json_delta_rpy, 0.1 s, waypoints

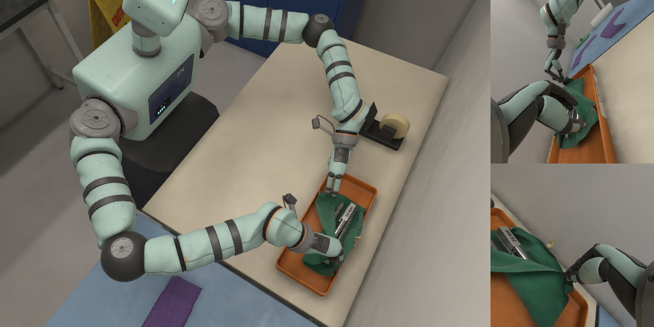R 685 -140 72, 21 18 -96, 96 17 24, 0, tips 9 40 104, 15 39 104, 1 42 107. L 611 23 66, 10 -26 -96, -34 90 -28, 28, tips 13 -19 105, 18 -60 105, 4 -60 105. Base. Camera 654 -457 883, -28 44 -85, 85 52 -1

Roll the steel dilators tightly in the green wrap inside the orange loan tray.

{"right": {"position": {"x": -1.0, "y": -0.4, "z": 1.0}, "thumb": {"thumb_x": 5.0, "thumb_y": 12.7, "thumb_z": -4.9}, "index": {"index_x": 1.1, "index_y": -8.8, "index_z": -3.9}, "middle": {"middle_x": 2.5, "middle_y": -7.5, "middle_z": -3.9}}, "left": {"position": {"x": 2.3, "y": 1.8, "z": -4.6}, "rotation": {"roll": 0.3, "pitch": 0.3, "yaw": -4.2}, "thumb": {"thumb_x": 0.1, "thumb_y": -0.6, "thumb_z": 0.0}, "index": {"index_x": 0.0, "index_y": 0.5, "index_z": 0.0}, "middle": {"middle_x": 0.0, "middle_y": 0.8, "middle_z": 0.0}}, "base": {"forward": -0.1, "left": 0.3, "turn_left": 0.0}}
